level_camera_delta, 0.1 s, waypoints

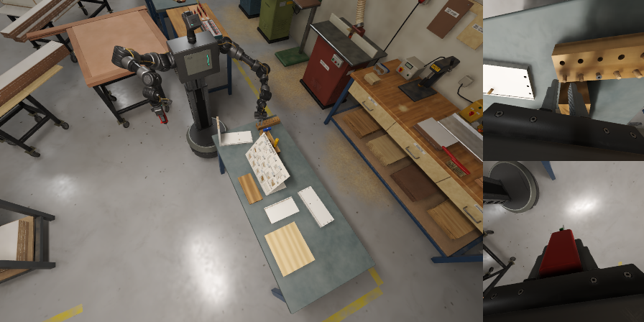R -497 1078 915, 0 100 1, 33 1 -94, 42. L 227 1498 1209, 2 94 -33, 100 -1 4, 19. Base. Camera 1575, 3 88 48, 100 -4 0

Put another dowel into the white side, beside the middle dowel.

R500499501500500501490 L500515500500501500500
